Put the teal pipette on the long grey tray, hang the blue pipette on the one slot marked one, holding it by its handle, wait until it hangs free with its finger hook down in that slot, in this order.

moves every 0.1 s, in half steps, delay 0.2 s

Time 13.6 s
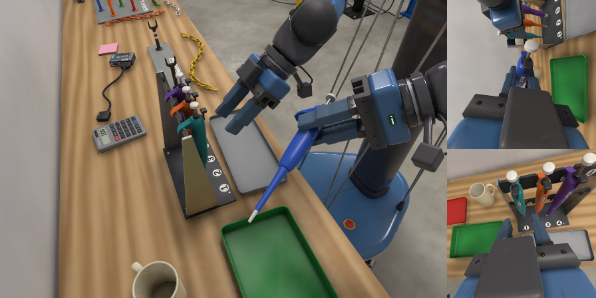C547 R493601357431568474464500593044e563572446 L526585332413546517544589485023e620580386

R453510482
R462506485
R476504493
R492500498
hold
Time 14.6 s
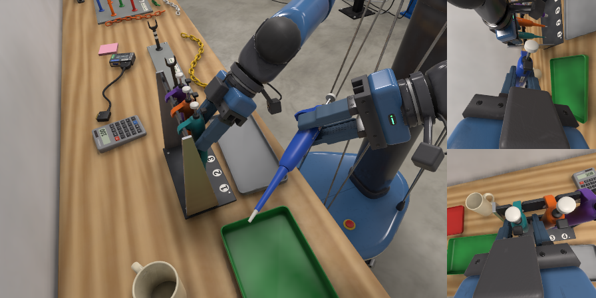C547 R479605351432568474464500593044e555566438 L526585332413546517544589485023e620580386

hold
hold
hold
R502486501
R505472503
R518466508
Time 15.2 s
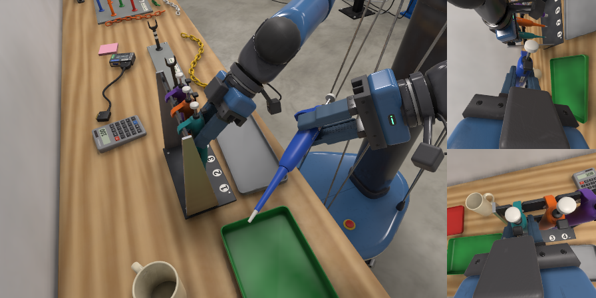C547 R479605351432568474464500593027e555566438 L525585332413546517544589485023e620580386

R539472513
R562488517494504494500
R576504521486508485500 L499498502501498498500
R569518521480510479500 L487498511508490498500
R552526521477512475500 L475496520517484498500
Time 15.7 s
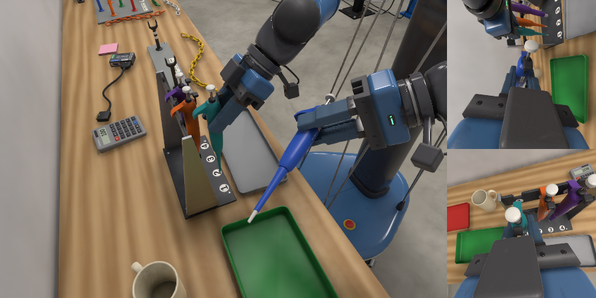C547 R489599355434570472466505594027e559569442 L525585332413546517544589485023e620580386

R538530522478512474500 L470496524522480499500
R527528525478512474500 L468498523522478499500
R521528528477514472500 L470498524520478498500
R514528531477516472500 L472498523522480499500
R506526534478516474500 L475500520522480499500
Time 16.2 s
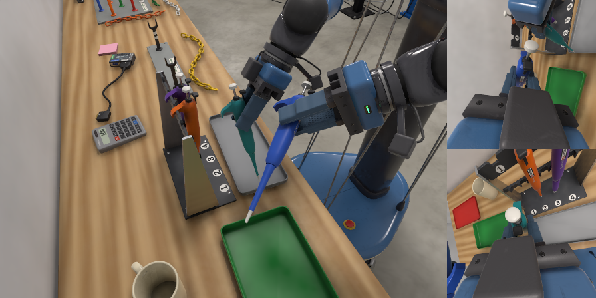C547 R501606361448577464482531593027e565575453 L518584338412546509547588508023e622579388

R500526535478516474500 L476502518522480499500
R497528537479516476500 L476500518522480501500
R493530540479518476500 L477502519522480501500
R490530541479518476500 L480504518521480500500
R488530540479518476500 L482504515521480503500
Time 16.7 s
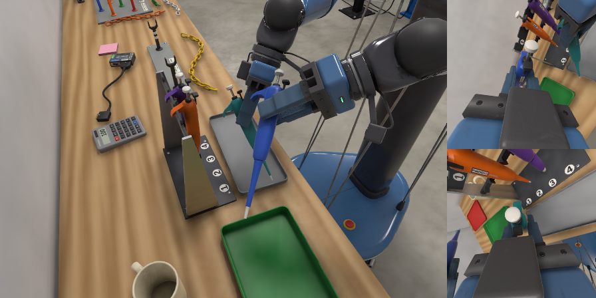C547 R502614371461580454506552585027e567578464 L511585343411545502543583535023e625579387

R488530540477518475500 L483502513521480503500
R490532541477520475500 L486504513522480501500
R491534539478520478500 L486504513521480503500
R493534535478520478500 L487504511521480503500
R494532534478520478500 L489504510523482504500
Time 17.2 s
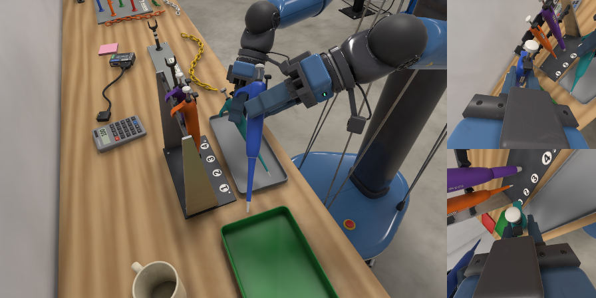C547 R499623382471577444535563569027e570579473 L506586347411544494532574559023e627579386

R494532534478518478500 L490504508522482506500
R497534533479518476500 L492506507520480505500
R498532531479520476500 L492506507521480503500
R498530531480522479500 L493504505523482504500
R496526530482520480500 L494504503520484505500
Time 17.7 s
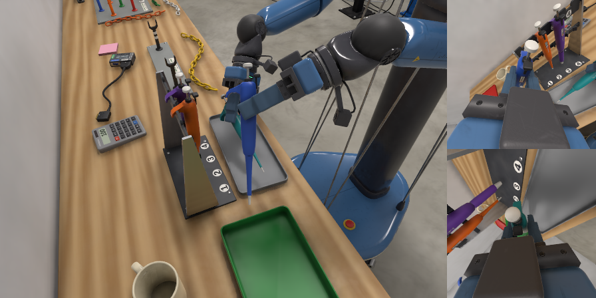C547 R498633391476570433560565547027e574580478 L503588349411543486516560578023e629579385

R496514519489512487500 L496502502512490503500
R499504506496504495500
hold
R501500498
hold
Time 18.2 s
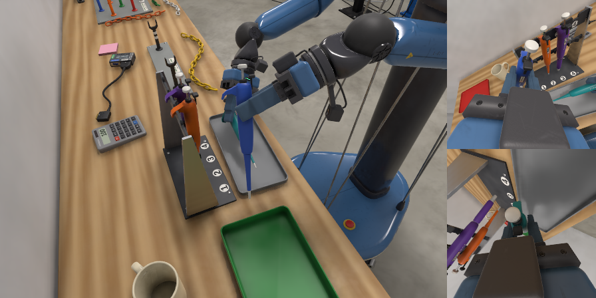C547 R497637396476565428572561532027e576580480 L501589350411543482507551586023e628579384

hold
L502500501
hold
L502500501
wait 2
R500526500
R500552500
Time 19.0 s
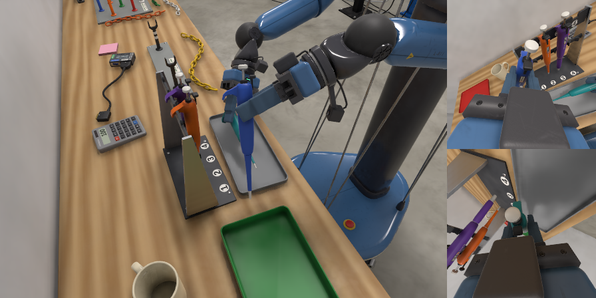C547 R497637396476565428572561532027e576580480 L502589350411543482507551586023e629579384

R502552501
R499538502
R502522501
hold
R502500501
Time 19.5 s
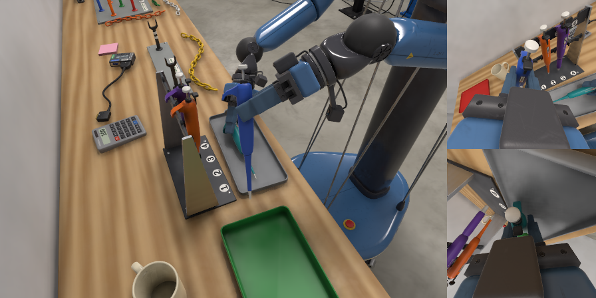C547 R497648396476565428572561532027e573580478 L502589350411543482507551586023e629579384

hold
R500500500501500498510
R500500500500500500506
hold
hold
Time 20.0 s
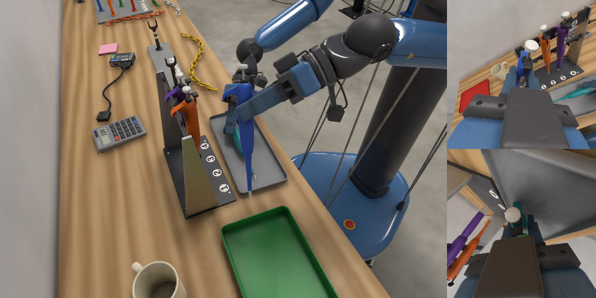C547 R497648396476566428572561532027e573580478 L502589350411543482507551586023e629579384

hold
hold
hold
hold
L500500500502498501500
R508498502 L500500500511490504500
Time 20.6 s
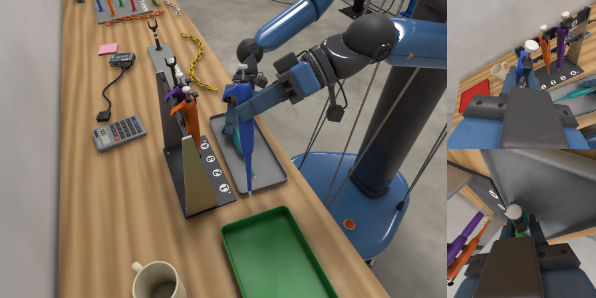C547 R497648396476565428572561532033e573580478 L502589350411543482507551586023e629579384

R516496505 L499502502522480506500
R524494507 L496502502526478506500
R527488509 L496502502526478506500
R519468507 L497504501525478508500
R511448504 L496506502527476509500
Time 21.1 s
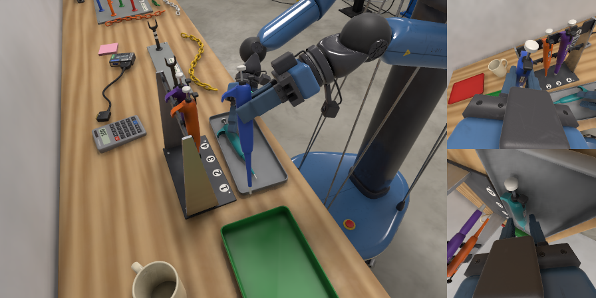C547 R500648397476565428572561532033e576580480 L501589350412542478495538592023e629579383

R506426501 L496506502527476509500
R501410498 L494506503525478508500
R500406500 L493508505525478508500
R500416500 L494508506525480508500
R500450500 L495504504516488505500
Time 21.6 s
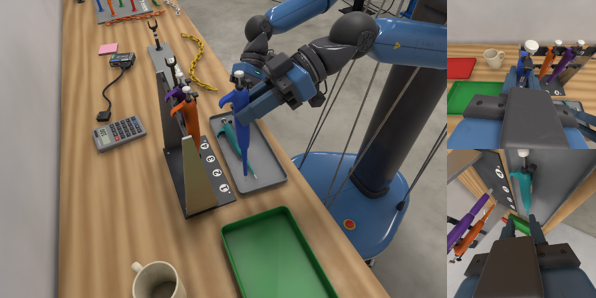C547 R503631398476565428572561532033e582580484 L500591351415542469472513595023e628579382

hold
R498498499 L500500500
hold
R500500500 L497502501
L473510507501500498500
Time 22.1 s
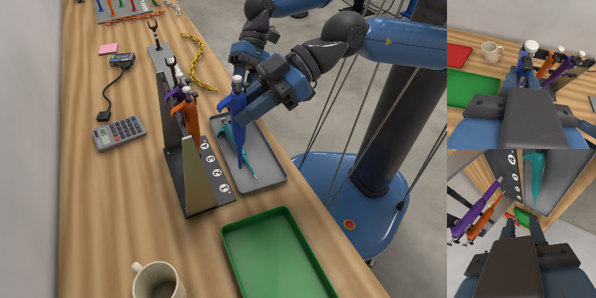C547 R503620398476565428572561532033e583580485 L499592351416543466463501593023e626579381

L446520510502500497500
L430524508502500497500
L429522503
L441518494501500498500
L459516490
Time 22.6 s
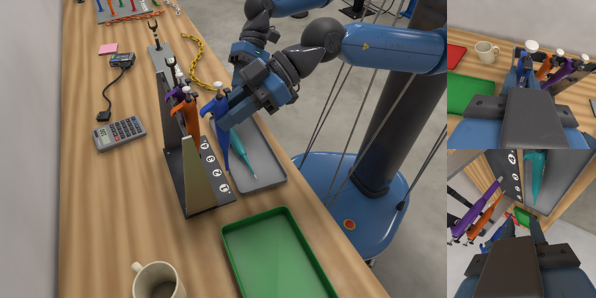C547 R503620398476565428572561532033e583580485 L489596353417545466462500593023e616580380

L483520493
L498522496
L502518501
L502514501
L503512499
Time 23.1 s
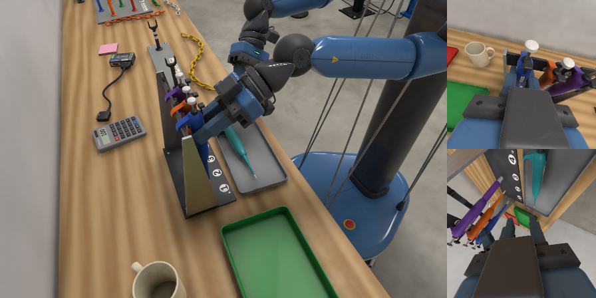C547 R503620398476565428572561532033e583580485 L479602351417545467462500593023e607580379

hold
hold
hold
L501500498500500500519
hold
hold
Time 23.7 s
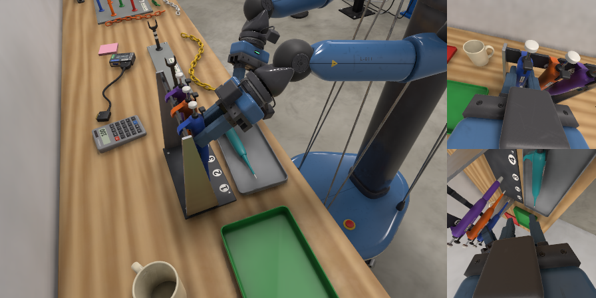C547 R503620398476565428572561532033e583580485 L479604351417545467463500593023e607580379

hold
hold
hold
L511498504
L531494511
L553492520
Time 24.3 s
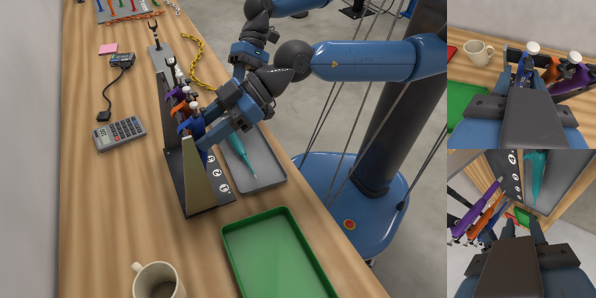C547 R503620398476565428572561532033e583580485 L479604351417545467463500593042e607580379

L573490529
L585488533
L588490533
L567492525
L531496511
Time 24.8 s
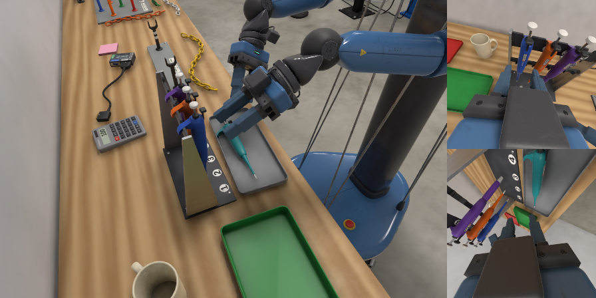C547 R503620398476565428572561532033e583580485 L495602357417546467463500593042e623580380

hold
hold
hold
hold
hold
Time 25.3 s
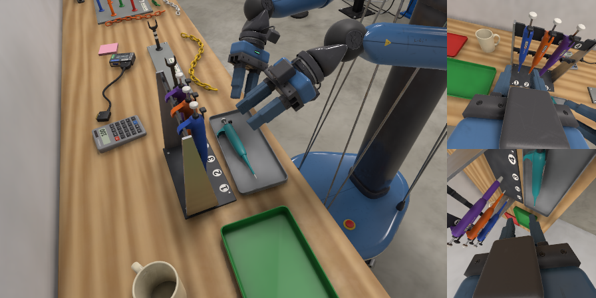C547 R503620398476565428572561532033e583580485 L504601360417545467463500593042e632578380

hold
hold
hold
hold
hold
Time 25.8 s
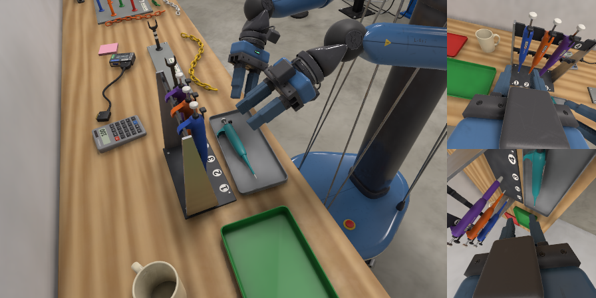C547 R503620398476565428572561532033e583580485 L504601360417545467463500593042e632578380

hold
hold
hold
hold
hold
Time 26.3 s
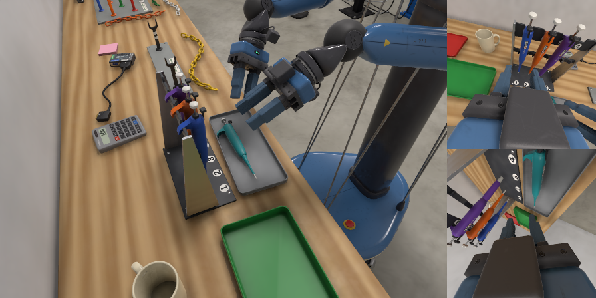C547 R503620398476565428572561532033e583580485 L504601360417545467463500593042e632578380

hold
hold
hold
hold
hold
